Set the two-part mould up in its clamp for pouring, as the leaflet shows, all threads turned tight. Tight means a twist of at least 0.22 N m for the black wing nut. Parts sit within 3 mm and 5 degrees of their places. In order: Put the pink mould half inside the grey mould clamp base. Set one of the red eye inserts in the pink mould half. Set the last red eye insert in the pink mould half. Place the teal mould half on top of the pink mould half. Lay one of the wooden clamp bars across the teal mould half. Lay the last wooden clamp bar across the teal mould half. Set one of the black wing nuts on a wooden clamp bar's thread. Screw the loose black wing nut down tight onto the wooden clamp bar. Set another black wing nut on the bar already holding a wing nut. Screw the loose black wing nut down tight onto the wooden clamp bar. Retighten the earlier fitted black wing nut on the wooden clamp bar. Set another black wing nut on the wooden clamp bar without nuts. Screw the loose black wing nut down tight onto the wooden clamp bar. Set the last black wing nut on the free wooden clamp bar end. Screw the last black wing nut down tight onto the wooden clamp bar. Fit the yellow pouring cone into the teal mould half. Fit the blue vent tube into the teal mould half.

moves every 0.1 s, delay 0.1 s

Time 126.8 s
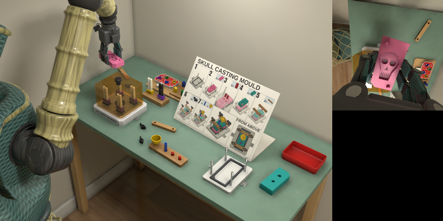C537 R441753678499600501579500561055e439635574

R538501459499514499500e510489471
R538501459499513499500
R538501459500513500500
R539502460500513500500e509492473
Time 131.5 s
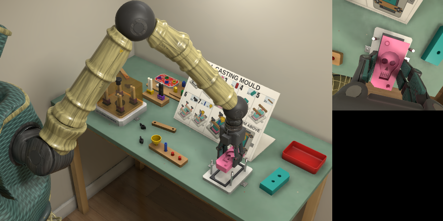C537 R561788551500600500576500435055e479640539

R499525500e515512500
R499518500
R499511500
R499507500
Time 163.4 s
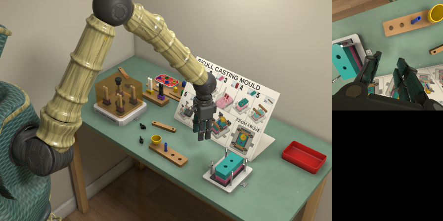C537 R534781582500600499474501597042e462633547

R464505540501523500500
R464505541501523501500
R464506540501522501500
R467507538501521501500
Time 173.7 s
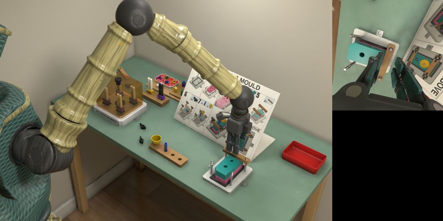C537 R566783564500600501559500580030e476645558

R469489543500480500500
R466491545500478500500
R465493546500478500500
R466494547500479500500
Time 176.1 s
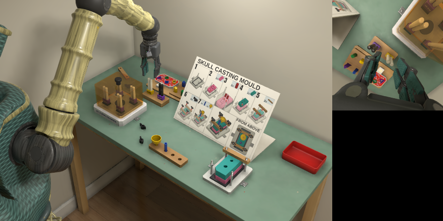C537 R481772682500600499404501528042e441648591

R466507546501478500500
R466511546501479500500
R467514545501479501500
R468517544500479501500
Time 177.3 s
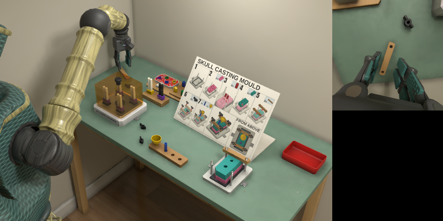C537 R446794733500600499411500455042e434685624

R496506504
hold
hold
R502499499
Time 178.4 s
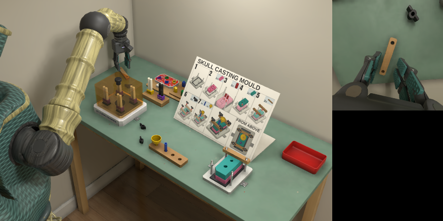C537 R444797734500600500411500455042e434688626

hold
R500503499
R501507499
R502512498500501500500
R502516498
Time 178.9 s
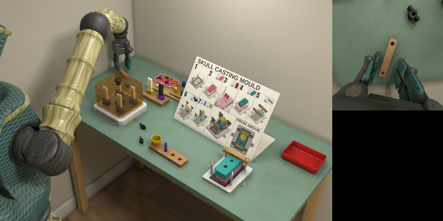C537 R445799734500600500411500455042e434689626

R501515499
R500512500
R500508500
R500505499
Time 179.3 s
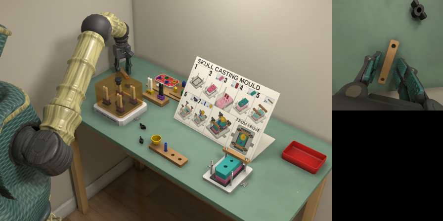C537 R445805734500600500411500455042e435691627

hold
R500500500
R500499501500500500460
R500500500500500500460
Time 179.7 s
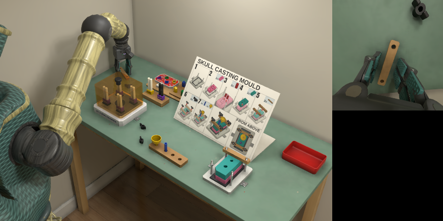C537 R445806733500600500411500455042e435692627

R500500500500500500460
hold
hold
hold
hold
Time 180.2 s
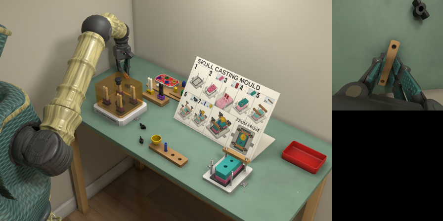C537 R445806734500600500411500455019e435692627

hold
R500495499
R501489497
R504481492
R508475485500499500500
R513469477500498500500
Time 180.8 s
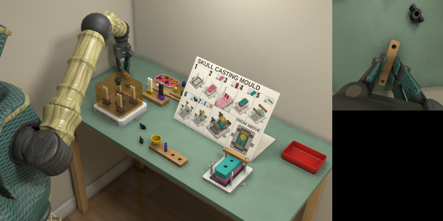C537 R446802732500600500411500455019e435688626

R517465469500498500500
R520464464499498500500
R521466461499497500500
R523469460499497500500
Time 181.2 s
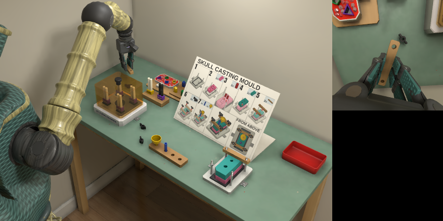C537 R453788720500600501412501453019e439672615

R525470458499498500500
R525472457499498500500
R525474456499497500500
R526477455499497500500
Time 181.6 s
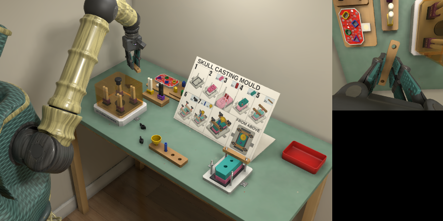C537 R463775702500600501414501450019e446657599

R527479454499497500500
R527482453499497500500
R527484453499497500500
R528487453499497500500
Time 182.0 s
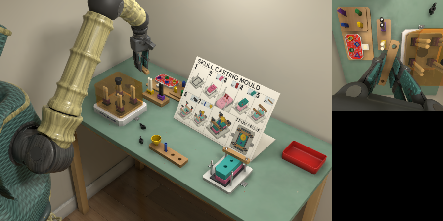C537 R473766683500600501416501446019e453645581

R528490452499497500500
R528494451499497500500
R529497450499497500500
R529500451499497500500
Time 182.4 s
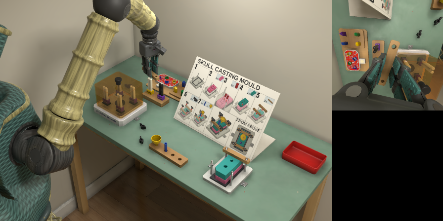C537 R485762662500600501419500442019e460638564

R528502451499497500500
R528503451499497499500
R528504451499497499500
R528505451499497500500
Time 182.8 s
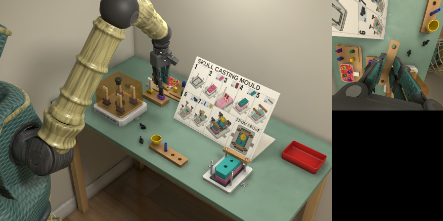C537 R497762641500600501421500438019e467635546

R528506451499497500500
R528506451500497500500
R527506452500497499500
R527506452499497499500
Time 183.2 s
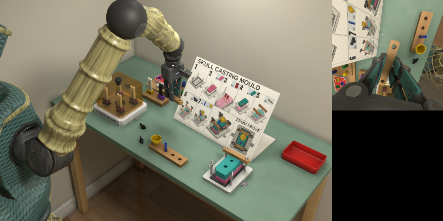C537 R509765620499600501424500435019e474635529

R528506452499497499500
R528506451499497500500
R528506451499498500500
R528506451499498499500e497499476
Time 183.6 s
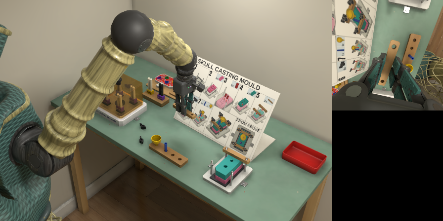C537 R520768599500600501427500431019e479637512

R528506452499497499500e481488498
R527505453499497499500e475483512
R527504453499497499500e479486514
R528505451499497499500e486491509
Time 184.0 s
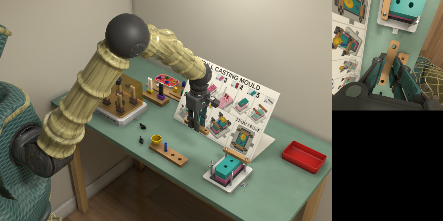C537 R532771579499600501430500428019e475634507

R529506451499497500500e493496505
R528506452499497499500e498499501
R526506454499497499500e501501499
R522507460e505503498
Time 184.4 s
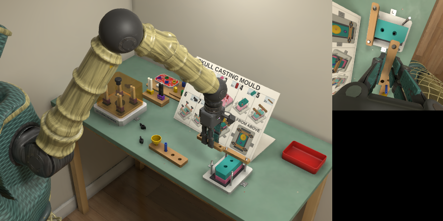C537 R544773557500600500434500425019e472633507

R518509469e508504499
R513511478e507504506
R508512487e505503513
R504509493e503502515
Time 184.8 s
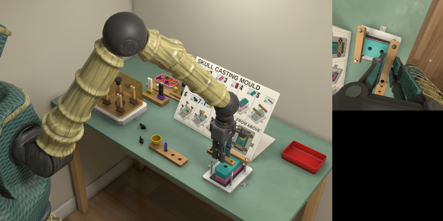C537 R552778543500600500435500424019e474634507

R502505497e501500512
R500502498e500500506
Re500500502
hold
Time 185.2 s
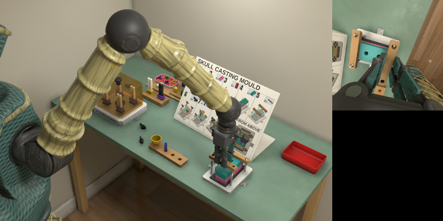C537 R553781541500600500435500424019e475635511

hold
R499499502500499500500
hold
R499503501e501501506
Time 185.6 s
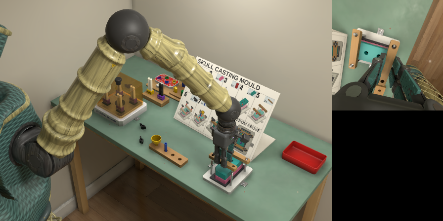C537 R553780541500600500435500424019e475635511

R499507500e502501510
R499508501e502502512
R499507501e502502511
R499506501e503502507
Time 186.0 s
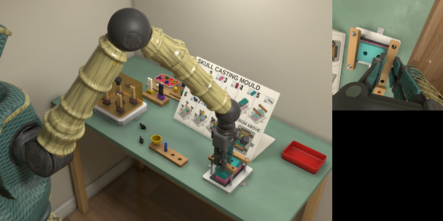C537 R553783542500600500435500424019e476635515

R499505501e504502503
R499507500e505503502
R500510500e506504502
R500510500500499500500e506505502
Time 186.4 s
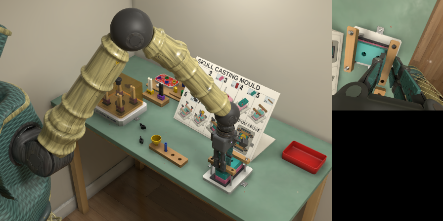C537 R552786542500600500435500424019e478636517

R499508500e505504502
R499506500
R499504500
hold
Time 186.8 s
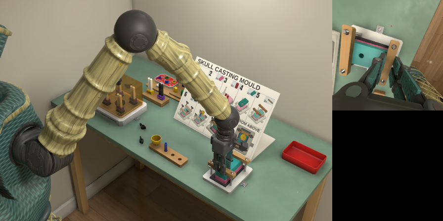C537 R552790542500600500436500423019e480638518

hold
R499500500500500500511
hold
hold
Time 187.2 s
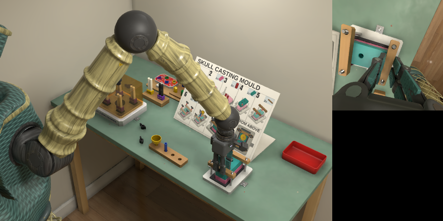C537 R552790542500600500436500423027e480638517

hold
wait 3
R500500501
hold
R500499501
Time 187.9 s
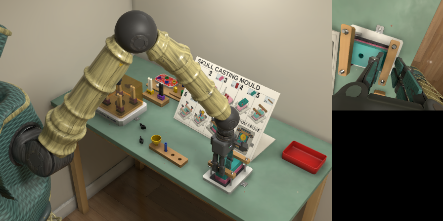C537 R552790542500600500436500423030e481638518

hold
hold
hold
R499495500
R499489500500501500500
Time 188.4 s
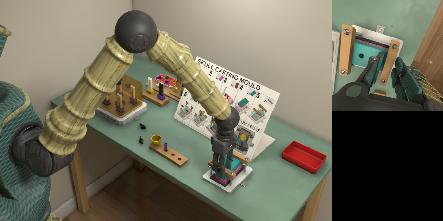C537 R552790542500600500436500423030e481638518

R495483503500507500500
R490481507500514500500
R482483514500525500500
R475487519500534500500e470487541
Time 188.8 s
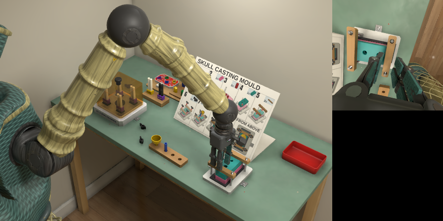C537 R550783544500600500425500434030e475635520

R469490522500541500500e465489551
R466493524500546500500e463492555
R465496525500547500500e463496555
R468498524501544501500e465499548
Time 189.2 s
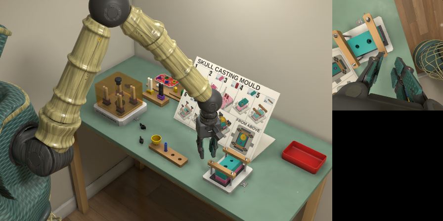C537 R537780553501600500400500491030e461630540

R480499515501528501500e483498515
Re503495480
R500500499e513494463
Re515496461
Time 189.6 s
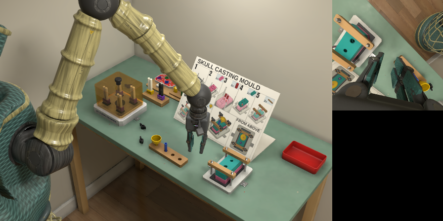C537 R530779558500600500403500525030e453629548

Re515497462
Re515498463
R500499499500500500500e514500463
R501500498e515502462
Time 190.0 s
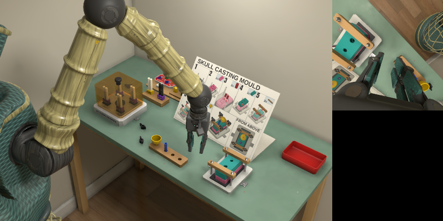C537 R530779559500600500403500524030e459627532

R500500499e515504463
Re515505463
R495500503500506500503e509504475
R483501512500524500500e491496511
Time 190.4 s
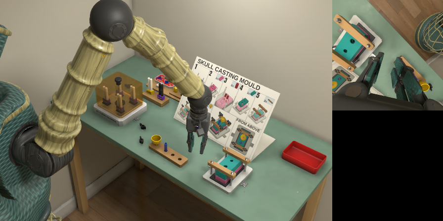C537 R530779559500600500403500525030e465629516

R470501523500540500500e474490543
R463501528500547500500
R462502527500548500500
R464503525500548500500
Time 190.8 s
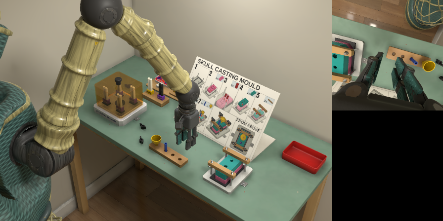C537 R517780568500600500433500574033e456626529

R467505524501547501500
R466504525501547501500
R464503526501548501500
R464503526500548500500
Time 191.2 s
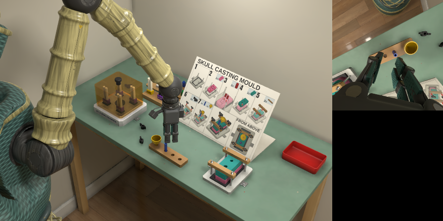C537 R503782578500600500497500600033e439626552

R466505526500547500500
R467505525501546501500e456511537
R468506523502545501500e459513532
R468507522501544501500e465511523
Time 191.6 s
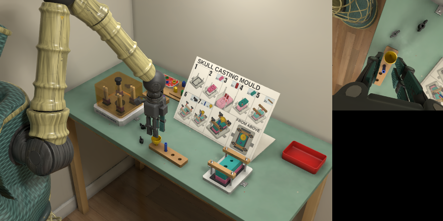C537 R489784589500600500562500579033e418630572

R470509522501542501500e478506511
R475514518501533501500e498501502
R482519513500522500500e507503505
R488521509500511501500e512505508
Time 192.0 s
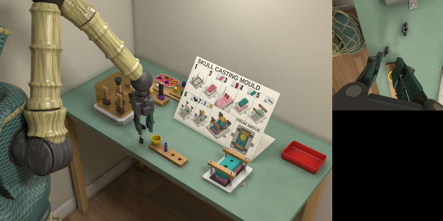C537 R477789597500600500594500535033e408634580

R493519506
R497512502501500500500
R498507500
hold
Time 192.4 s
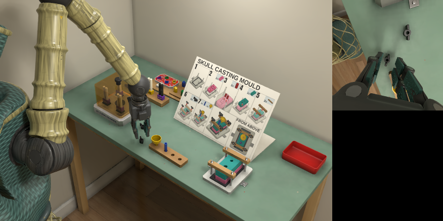C537 R474796599500600500596500529033e412636583

hold
hold
hold
R500500500
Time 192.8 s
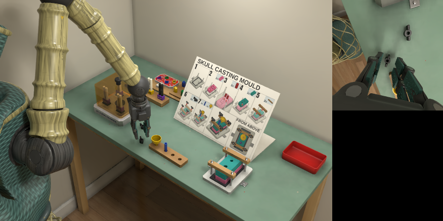C537 R474796600500600500596500530033e413636583

hold
R500503500
R500507499
R501513498500499500500
R501516499
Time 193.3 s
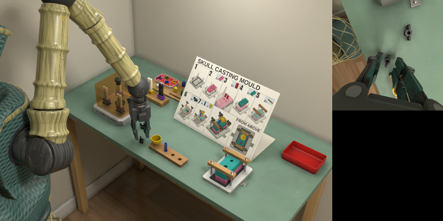C537 R474798599500600500596500530033e415636583

R500515499
R500512500
R499508500
R500504500
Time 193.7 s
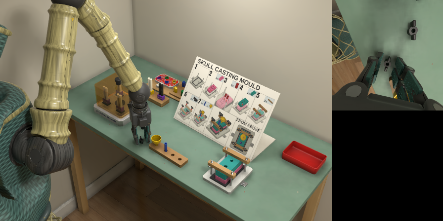C537 R475804599500600500595500530033e422638585

R500501500
hold
R499500500500500500467
hold
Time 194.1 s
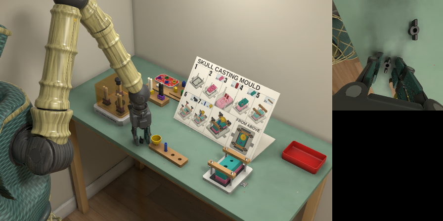C537 R475805599500600500595500530033e424639586

R500500500
hold
hold
hold
R500494500500498500500
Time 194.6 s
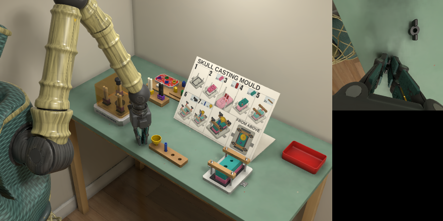C537 R474805599500600500595500530013e424639586

R501488499500495500500
R504477498500489500500
R507469497500482500500
R510465496500475500500
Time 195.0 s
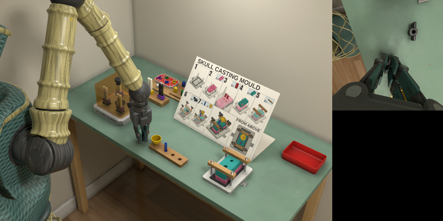C537 R475800599500600500592500538013e421636582

R513467495499471500500
R517475494499467500500
R521482493500463500500
R524487491500460500500
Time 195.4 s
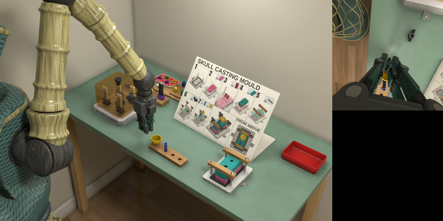C537 R481787597500600500568500573013e420629570

R526489490500457499500
R527491490500455499500
R528493490499455499500
R529495490499455499500
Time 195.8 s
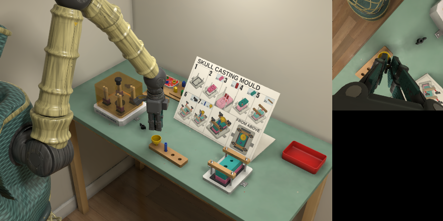C537 R492782593500600500512500599013e435625554

R528495490500454500500
R527495490500454500500
R528496489500455499500
R528496490500455499500
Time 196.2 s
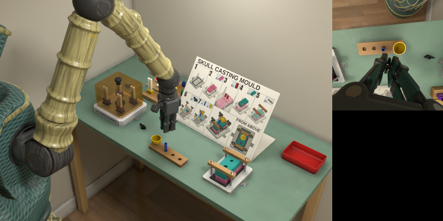C537 R504780588499600500446499584013e452626537

R528496490499455499500
R528495490499454499500
R528496490500455500500e539519451
R528496490500456500500e538522451
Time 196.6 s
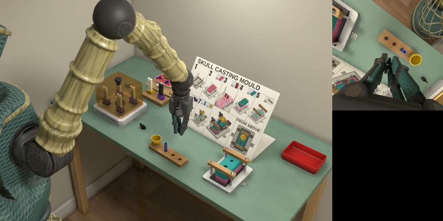C537 R516778584500600500405500532013e468631519

R527497489500456499500e526518466
R526496491500456499500e513509484
R525495492499457499500e506505495
R526495491499456499500e506504497
